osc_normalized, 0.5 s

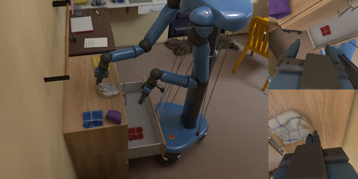R 663 1 887, 32 -1 -95, 95 0 32, 6. L 373 200 877, 34 1 -94, -54 -82 -20, 90. Base. Camera 643 1333 2124, -13 -70 -71, -98 17 1

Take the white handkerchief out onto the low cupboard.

[0.250, 0.001, -0.195, 0.009, -0.101, 0.000, 0.85, 0.000, 0.000, 0.000, 0.000, 0.000, 0.000, -0.91, 0.000, 0.000, 0.000]
